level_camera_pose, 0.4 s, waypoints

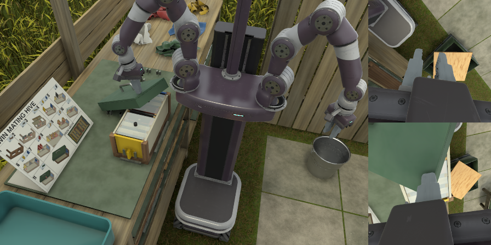R -173 860 997, 23 97 -4, 95 -23 -23, 0. L 610 881 790, 1 100 0, 40 0 -92, 24. Base. Camera 1151, 2 73 68, 100 -3 0
R457715499523597496595477477000 L653720447501600500540500408024 B500500500

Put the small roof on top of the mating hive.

R455711500523597496595477477036
